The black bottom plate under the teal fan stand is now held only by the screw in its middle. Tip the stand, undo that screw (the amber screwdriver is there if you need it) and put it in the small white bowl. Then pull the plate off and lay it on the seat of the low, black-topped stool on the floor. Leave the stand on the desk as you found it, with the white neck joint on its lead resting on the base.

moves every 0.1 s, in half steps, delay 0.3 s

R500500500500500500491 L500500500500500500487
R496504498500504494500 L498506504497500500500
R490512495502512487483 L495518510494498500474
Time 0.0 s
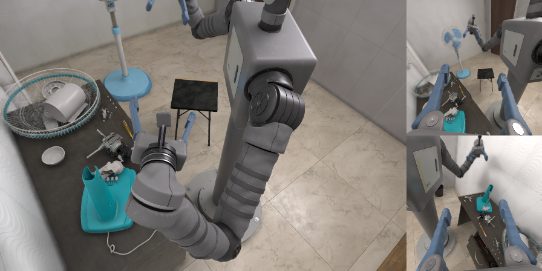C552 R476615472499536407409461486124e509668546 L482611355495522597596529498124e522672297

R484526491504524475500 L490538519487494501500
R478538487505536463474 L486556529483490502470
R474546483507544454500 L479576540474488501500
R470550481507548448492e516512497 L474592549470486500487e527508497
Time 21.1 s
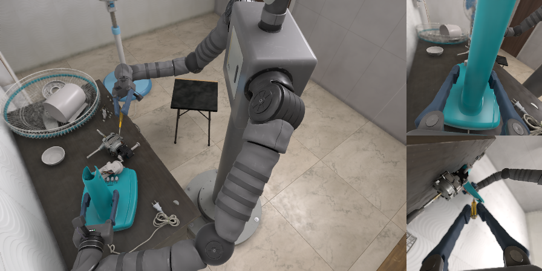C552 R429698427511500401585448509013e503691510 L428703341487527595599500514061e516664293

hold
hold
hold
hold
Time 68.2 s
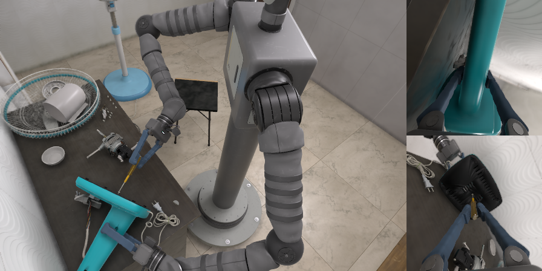C552 R451697367450528418463408491013e455637487 L436713318414496550489405472048e565677296

R499500496551464602500
R499500496546468591500
R500500497537474572500
R501500499516490534500
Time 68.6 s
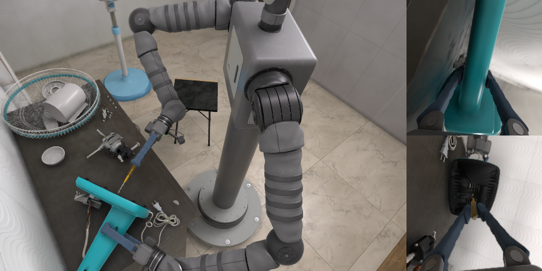C552 R451697367452523415522410463013e452624475 L436713318414496550489405472048e565677296

R503498503499502499500
R504496510490508480500
R506494516491506481500
R510494518495504488500
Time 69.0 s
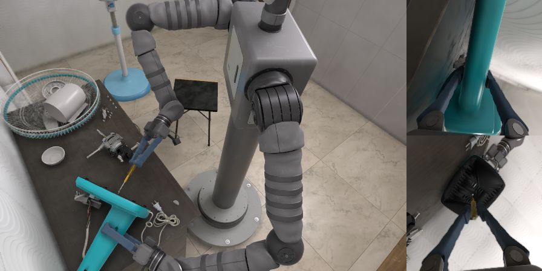C552 R452697367455521413563438453013e453616465 L436713318414496550489405472048e565677296

R510494518
R508496515499500499500
R504498507
hold
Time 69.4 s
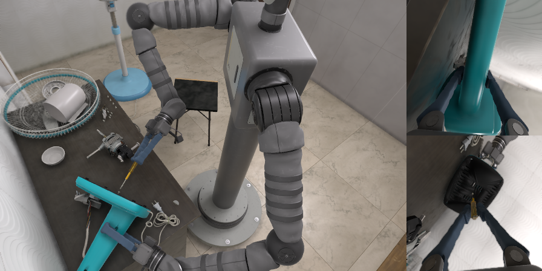C552 R452696369454521414555431454013e452617469 L436713318414496550488405472048e565677296

hold
R498494513496506493500 L501502499499500499526
R497486530492512485500 L500500500500500500500
R492478548486522472500
R485474556480532462500
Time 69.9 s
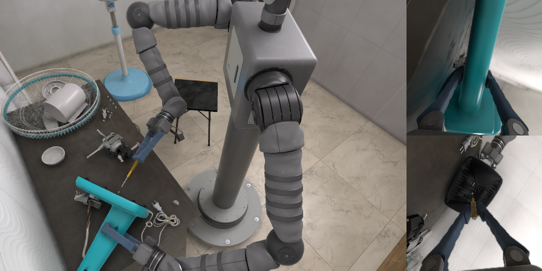C552 R453695371454521414555430454013e452617471 L436713318414496550488405472048e565677296

R475474557474540456500
R470478553473544454500
R467482550473546454500
R469484549476548455500 L501500499
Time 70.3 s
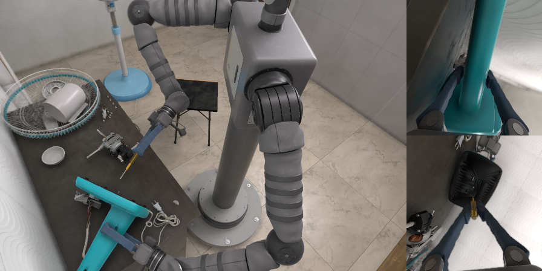C552 R453693377449522417542422454013e452619480 L436713318414496550488405472055e565677296

R470486551476548457500 L512498492
R473486551475548460500 L526498485
R474488552475550460500 L547496472
R476492551474550462500 L563490460500498500500
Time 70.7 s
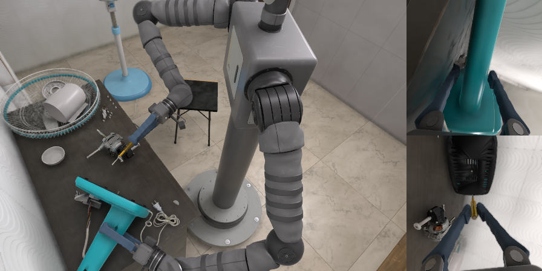C552 R447688387433528431500407462013e453627493 L436713318414496550488405472074e565677296

R479494551474550462500 L563470447495492497500
R479496551472550463500 L547444442488486495494
R481498551475552463500 L512418447481478493500
R484500549474552464500 L483400459476472492487
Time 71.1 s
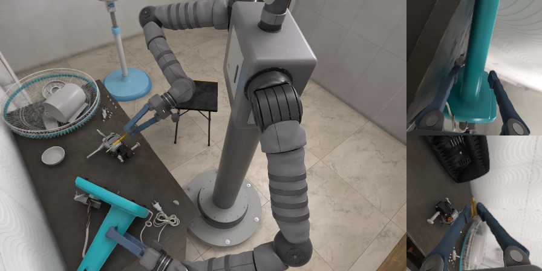C552 R442686395424536446471407479013e457636502 L441713314413496550488405472074e571674294

R486502547474552464500 L463392477471466491500
R487502546472552463500e520542504 L458390489468464491493
R489504545472552463500 L457396506466464492500
R492506542472552463500 L459402517466462495492
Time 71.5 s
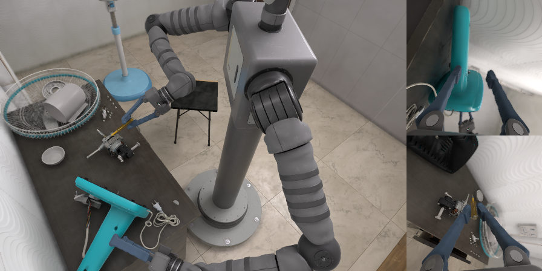C552 R438686405420549466445417510013e461646506 L447700304408505539486403481061e583663289

R494508538472550463500 L464412532465462496500
R495508537472550463500 L468420542465462496493
R497508532474550462500 L473432551466462495500
R498508531474550462500 L475440557468462494492
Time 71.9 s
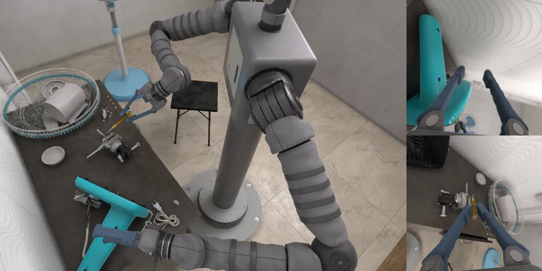C552 R436686414425563481436436543013e465653506 L439681304403516516484401498046e584654285

R500508527474550462500 L482454561468462494500e388592533
R498510525474550462500 L488466567468462491493e377630572
R500508521474548462500 L491480575469462490500e371652614
R502508520475548460500 L494492580470462487493
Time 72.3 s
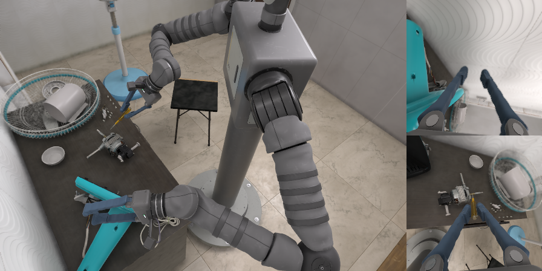C552 R436688419436576490440458568013e466656506 L435669312402519493480403512034e572657282

R502508517475548460500 L499506581471462486500
R502508514475548460500 L507518580471464483500
R503506513475548460500 L512534577474464480500
R504506510475548460500 L518546575474464477500
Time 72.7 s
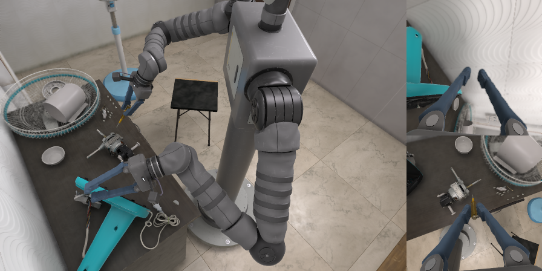C552 R436689424456589494460486591013e465653508 L432664326409521464469408525017e550682300

R504506507475550460500 L526562571477464475500
R502506506478550460500 L532572566478466472500
R504504504478550460500 L535584560479466468500
R504502502478550460500 L538594555479468465500
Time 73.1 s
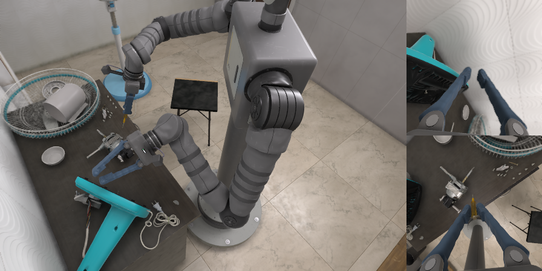C552 R436691426474596491484505599013e465650512 L433668338420522444455416531017e536698329

R504504502478552460500 L541602546482470462500e515510601
R503504500478554460500 L542604538483474459500
R502502496481554461500 L534586523479486452500
R500502497481556461500 L522562510475498445500
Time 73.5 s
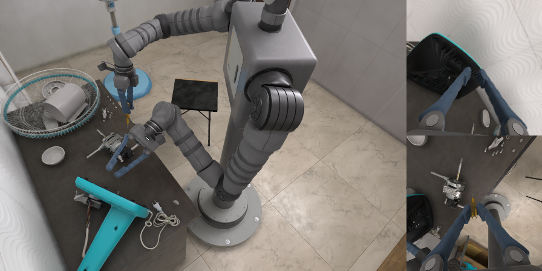C552 R437692427497598481523519595013e466649515 L440683351442526423432433529017e535703353

R500500494481556461500e519518518 L509534498471512435500
R500506494481556461500 L499518490467520427500
R500528494485544468500 L492508485465524424500
R500552497491532478500 L493506483465526424500
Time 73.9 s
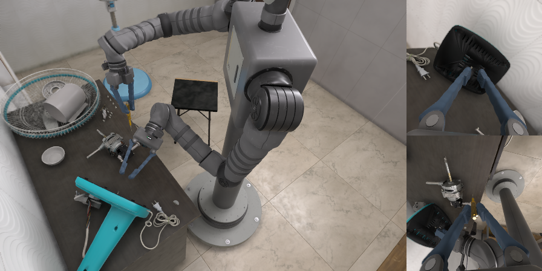C552 R437692427512594467558520579013e468650519 L446699356458529414413460529017e537704364

R500566497496518490500 L491506484466526423500
R499566501501508499500 L494506484465526421500
R492556509512504508500 L492504485463526423500e485496471
R486544518525504516500 L494504484465528424500e493496477
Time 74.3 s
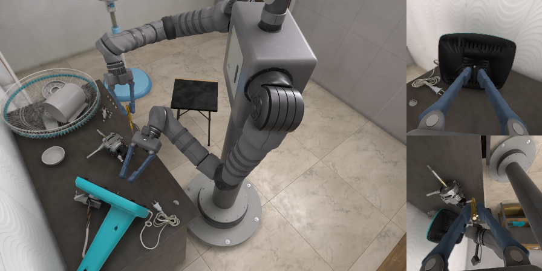C552 R437696426520587454581512557013e473655522 L445701354460529413411509544017e534703360

R480532526533504522500 L492504485466526426500e497498484
R478534530538504525500 L492504485469524429500e495498486
R475542535541504525500 L494504487472520442500e492496485
R472550538540504526500 L498504491480516456500
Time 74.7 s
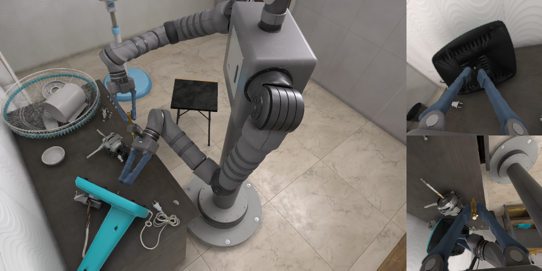C552 R436707427516589458584511554014e475659521 L444702351460529413435558549017e531702354

R472554535536504522500 L499502496
R474554528530502519500 L499502499496504490500
R477554523526502517500
R481552517522502515500 L500500500
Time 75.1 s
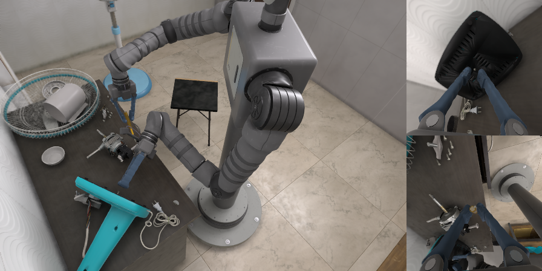C552 R432713433501598479584511554014e472657519 L443703349460530413468584543017e530702352

R485548513519502512500
R490540509515502511500
R494528508511502506500
hold
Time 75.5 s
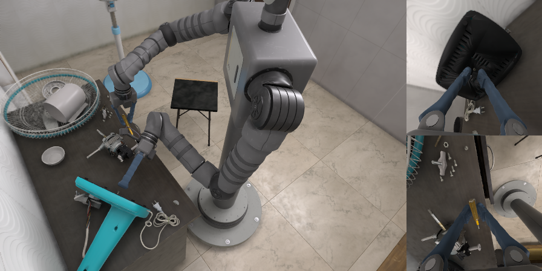C552 R428722437491599494583511554014e472659515 L443703349460530413473586542017e530702351

hold
hold
hold
R499502501504500502513
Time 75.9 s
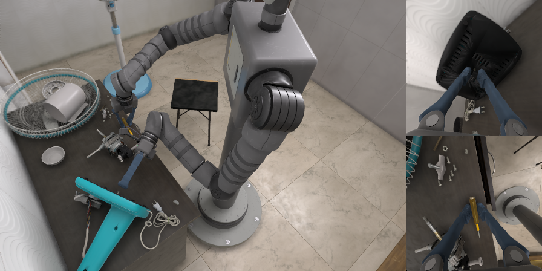C552 R426728439486599502583511554013e472661512 L443703349460530413473586542017e530702351

hold
hold
R500502500501500501500
hold
R503502500
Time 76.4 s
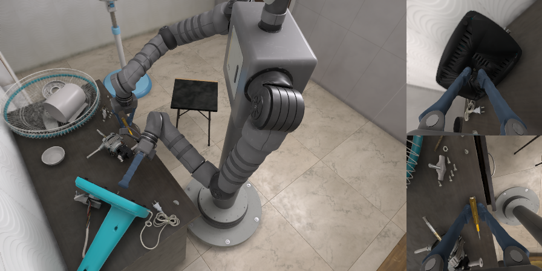C552 R426728439486599502583510554013e472661512 L443703349460530413473586542017e530702351

hold
hold
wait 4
R503496500
R503484500
